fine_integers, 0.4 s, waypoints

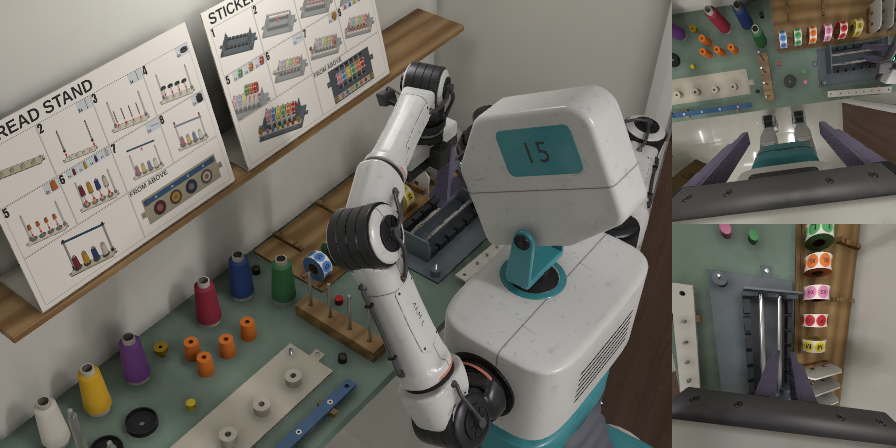R 476 -352 82, 40 0 -92, 91 -15 40, 16. L 304 -26 345, 0 0 -100, 0 -100 0, 128. Base. Camera -378 977 1382, 49 -57 -66, -77 -64 -2
47578,-35225,8169,21491,18498,4479,1650,30415,-2551,34534,31395,20,8,12800,0,0,0

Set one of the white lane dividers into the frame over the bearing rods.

50552,-37488,9256,25644,13275,5662,1650,30416,-2558,34535,31395,15,13,12800,1,-1,0
